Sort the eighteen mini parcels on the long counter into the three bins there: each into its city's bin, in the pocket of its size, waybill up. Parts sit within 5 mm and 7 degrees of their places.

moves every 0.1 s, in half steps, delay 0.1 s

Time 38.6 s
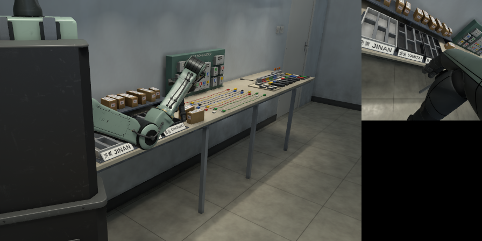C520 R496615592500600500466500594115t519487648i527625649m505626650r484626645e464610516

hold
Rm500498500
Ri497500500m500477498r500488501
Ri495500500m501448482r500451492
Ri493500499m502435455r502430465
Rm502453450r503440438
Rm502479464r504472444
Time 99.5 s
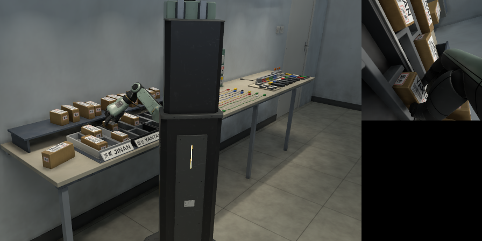C520 R396669703456582535437499423025t520526648i519585650m508554576r487552567e486640642

Rt499507499i501492498
R500498500t500502500i500497500
Rt500499500i500501500
R500496500
R500494500t500499500i500501500
R500482500i500501500
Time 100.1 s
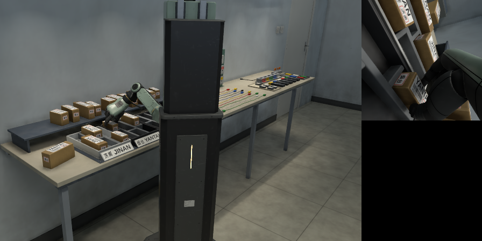C520 R396669703456583535437499423027t520524648i519587650m508554576r487552567e486640642

R498470495500502500500t500497500i500503500
R489464479500508500500t500493500i500508500m500499504r500499503
R480468458500516500500t500490500i500510500m500498508r500499506
R470476435500526500500t500492500m500498509r500499506
R461486418500532500500t500496500m500499508r500499507
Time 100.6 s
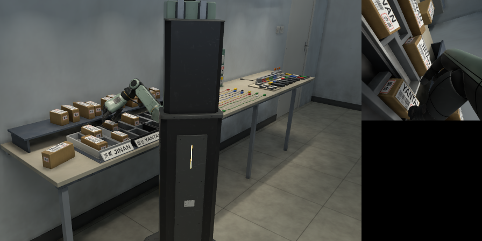C520 R393661697459583539430499429039t519516648i519596650m508552581r487551571e487641637

R459492413500534500500m500500506r500499506
R460496416500532500500r500498505
R460498420501532503500r500499503
R461498423501530503500
R463498423499528502500m500500501
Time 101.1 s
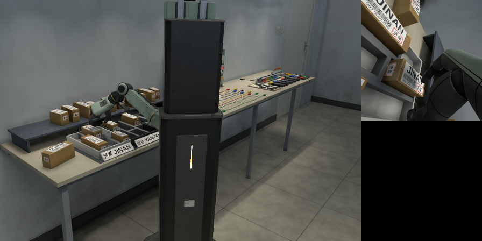C520 R383659677473583549412500452042t519513648i519598650m508552589r487549579e491643627

R463498423499530502500
R461498423500530500500
R460498420500532500500
R459498418500532500500
R457498417500534500500
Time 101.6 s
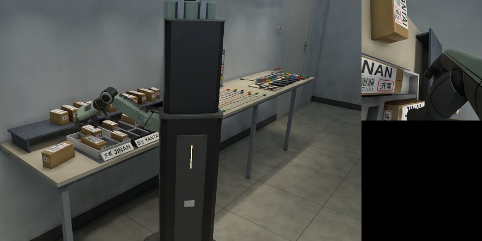C520 R373659656489582556402500480042t519513648i519598650m508552590r487549579e486642623

R455498416500534500500
R456496414500534500500
R456496414500534500500
R456498414500534500500
R457498417500534500500
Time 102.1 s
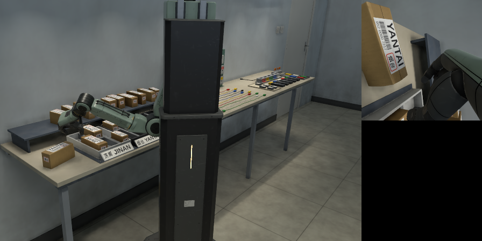C520 R361658632508582557401500513042t519513648i519598650m508552590r487549579e467637614

R458496419497534501500
R462496427497530501500
R470498443500522500500
R481498465500514500500
R493498484
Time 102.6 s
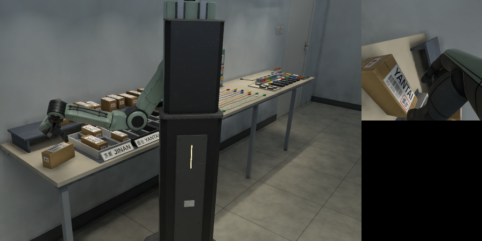C520 R350658611525582552410500543042t519513648i519598650m508552590r487549579e444623599

hold
hold
hold
R500516500
R500530500
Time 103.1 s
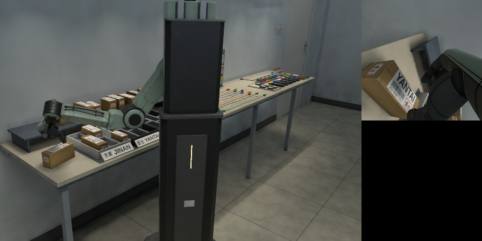C520 R350658610525582551410500544042t519513648i519598650m508552590r487549579e444623599

R500538500
R501538498
R501532498
R502524501
R502514501
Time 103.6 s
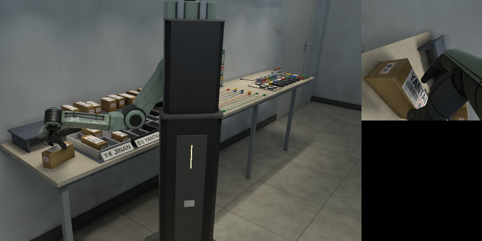C520 R350668609525582552410500544042t519514648i519598650m508552590r487549579e445623600

R500504500
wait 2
Rt500502500i500499499
Rt500506500i500496499
Ri500495500
Rt500505500i500495500
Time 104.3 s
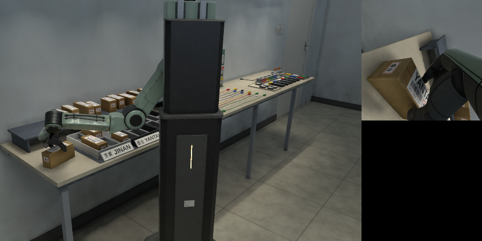C520 R350669609525582551410500544038t520517648i519596650m508552590r487549579e445624600

Rt500504500i500495500
Rt500499500i500499500
Rt501503500i501496500m500500499
Rt500507499i501492499m500500496r500500497
R500496500t500510499i501490499
R500480500m500500496r500500496
R502456501t500511499i501490499m500500496r500500497
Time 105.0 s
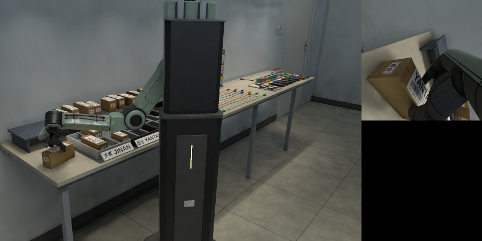C520 R350669609525582551410500544033t520519648i520592650m508552586r487549577e445624600

R504430506i501490499m500500496r500500497
R509414514m500500496r500500497
R521420534500494500500m500500496r500501497
R533436554500486500500
R542460568501478498500m500500496r500501497
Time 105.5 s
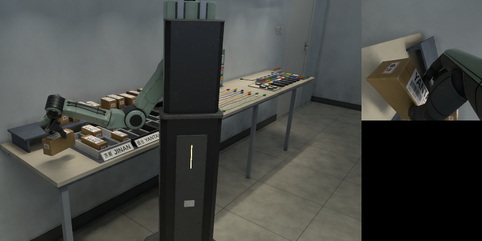C520 R353649615522583552408500540033t520520649i520591650m508552580r487549572e448627603

R548476575501474498500
R551486580500470500500m500501498r500501497
R553490585500468500500
R558492589500468500500
R559492592500468500500
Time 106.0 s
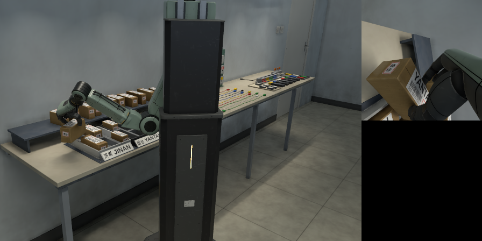C520 R367644637507583555401500513033t520520649i520591650m508553576r487551568e468638617

R556492588500468500500
R553492585500470500500
R551492580500472500500
R546492576501472498500
R545492573499474497500
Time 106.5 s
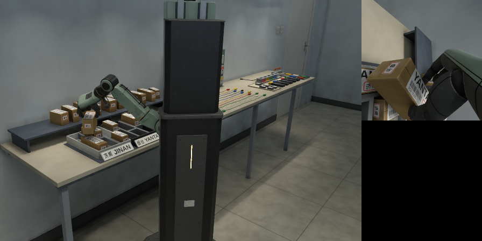C520 R380642658492583555401499486033t520520649i520591650m508553576r487551568e483642624

R545492571498476499500
R543494571500476500500
R543494571501474498500
R543494571501474498500
R545492573499474497500
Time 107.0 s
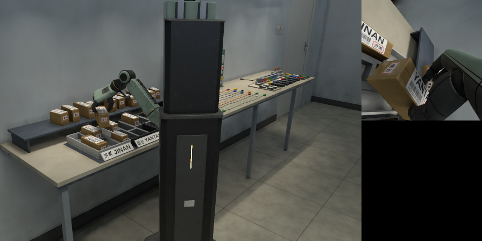C520 R392640678478584550408500461033t520520649i520591650m508553576r487551568e488642629

R546492576499474497500
R547492578498472499500
R550498582498470499500
R551508584501470498500
R546526576501472498500
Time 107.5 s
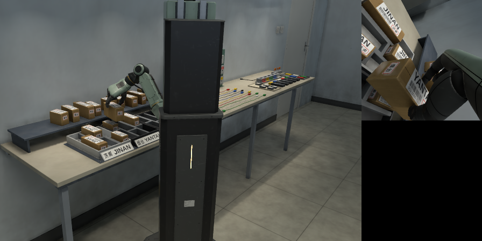C520 R406639701464584540424499435033t520520649i520591650m508553576r487551568e486639646

R533546558499476497500
R520554536500484496500
R509550514
R502534501
R501514498
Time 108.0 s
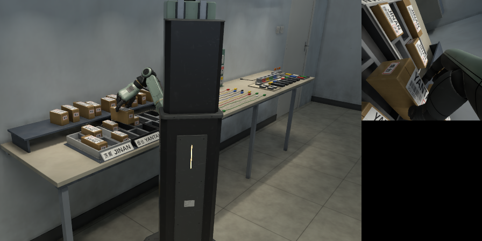C520 R413652712460585534435500424033t520520649i520591650m508553576r487551568e487638650

hold
hold
R497504501498500499500
R497510501496498499500
R497514501
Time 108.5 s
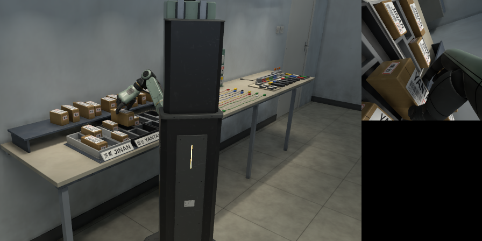C520 R412654712460585533435500424033t520520649i520591650m508553576r487551568e487638650

R499516502
R497518503
R497518503
R500526500504500501500
R504534495505500504500
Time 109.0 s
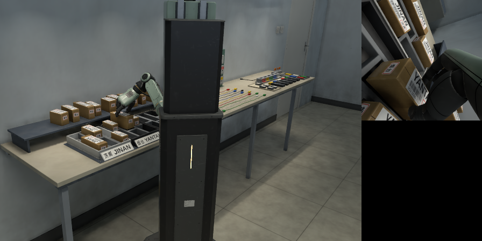C520 R412658713460586533436499423033t520520649i520591650m508553576r487551568e487638650

R507534494504500506500
R506526496
R503516497501500503500
hold
hold
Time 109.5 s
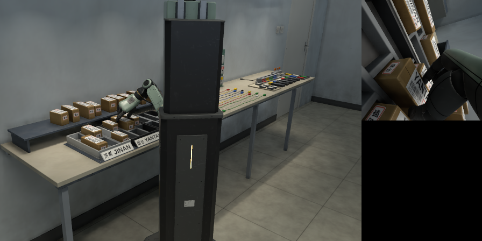C520 R412666712457583535436499423033t520520649i520591650m508553576r487551568e490640644

Rt501508499i501492499m500501499r500501499
Rt500503500i500497500m500501500r500501500
R500496500t500499500i500501500m500499500r500499500
R500494500m500499501r500499501
R500482500t500499500i500501500
R494468498t500499500
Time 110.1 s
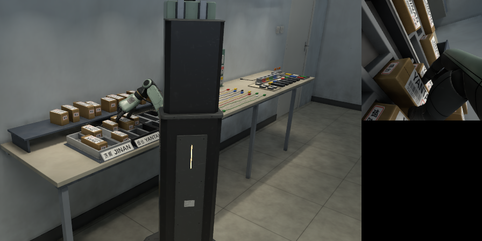C520 R412665712457583535436499423036t520518649i520593650m508553577r487551568e490640645

R469456497t500497500i500503500
R442450495500502500500t500498500m500499505r500499504
R420454490m500500507r500499506
R406456489502500501500m500499508r500499507
R401458489502500501500m500500507r500499507
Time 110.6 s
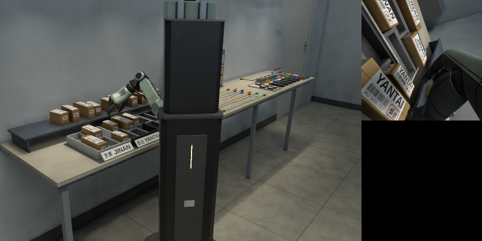C520 R395652710458583536435500424039t520516649i520596650m508552583r487549574e481637652

R401460489501502503500m500500505r500499505
R401460489m500501504
R401460489
R401460489r500500501
R401460489501502503500
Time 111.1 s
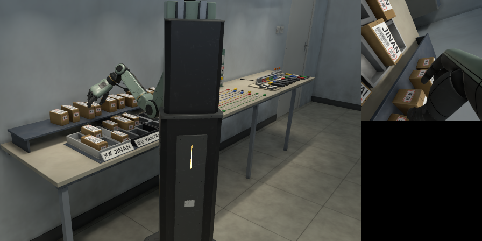C520 R368641708458583537434500425039t520516649i520596650m508553589r487548579e464628659

R401462489
R403464490
R409474492
R419486492502502501500
R445506493
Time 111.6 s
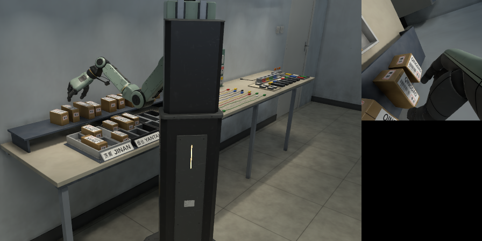C520 R342633706459583538433501426039t520516649i520596650m508553589r487548580e446616662

R471520497501500503500
R491518501
hold
hold
hold
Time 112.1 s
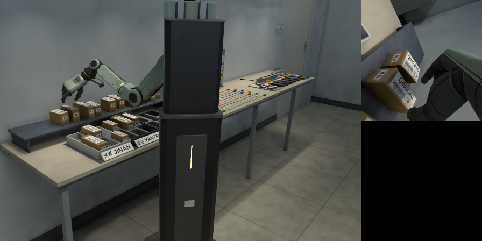C520 R338636705458582539433500426039t520516649i520596650m508553589r487548580e445615662

R497516501t500502500i500498500
R495532502t500505500i500495500
R497542501t500504500i500496500m500500499r500500499
R498546499t500501500i500499500m499500500r500500501
R500540500i500499500r500500501
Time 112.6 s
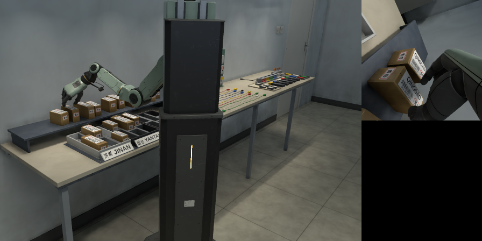C520 R337643705458582539433500426034t520519649i520592650m508553589r487548579e445616661

R500528500t500503500i500495500r500500499
R500512500t500501500i500499500r500500499
R500504500t500501500
Rr500500501
hold
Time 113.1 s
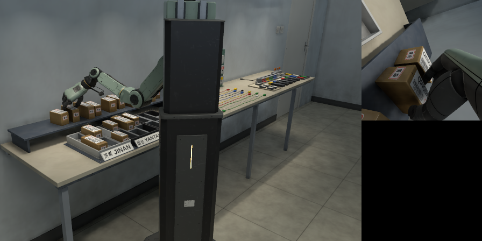C520 R337648705458582539433500426032t520520649i520591650m507553589r487548580e446617660

Rt500502500i500498500
Rt500505500i500495500
Rt500505500i500495500
Rt500505500i500495500
Rt500504500i500499500
Rt500500499i500498500
Rt500504499i500494499m500500499r500500499
Rt500507498i500490498m501500496r500500496
R500496500t500510499i501489498
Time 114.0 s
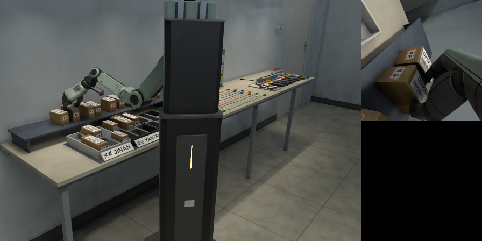C520 R337648706458582539433500426026t520525648i520588650m507553589r487548580e446617660

R500478500m500500496r500500496
R500454500t500510498i501490498m500500496r500500497
R502426501m500500496r500500497
R503404497m500500496r500500497
R514404492m500500496r500501497
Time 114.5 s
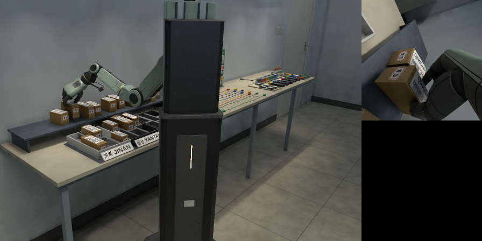C520 R337639706457582539433500426024t520526648i519586650m508553582r487549574e445616662

R528418483
R550444470m500500497r500501497
R572470459
R585494452498498499500m500501498r500501497
R593510453
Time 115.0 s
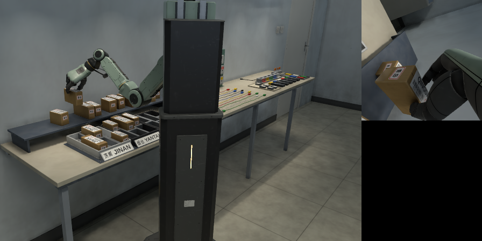C520 R347620699457582539433500426024t520526648i520586650m508553577r487550570e447618661

R600520464499500497500
R603522478497500497500r500501499
R603522495
R604524513
R601524533498500495500
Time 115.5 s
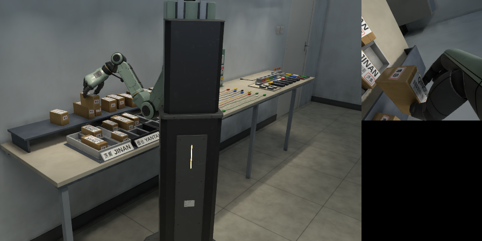C520 R374624691457582538434500425025t520526648i520586650m508554576r487551567e465631653

R593522547
R586520561
R582520571499500497500
R577518579
R571518583499500497500
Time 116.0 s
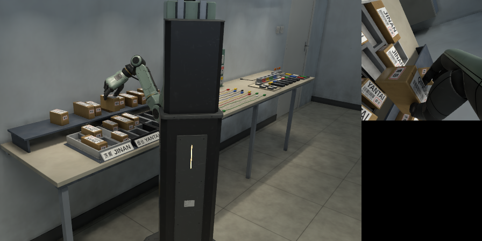C520 R402630706458583536434500425025t519526648i520586650m508554576r487551567e480634657

R569518583
R569516583499500497500
R569514583
R568516580500500496500
R567524577
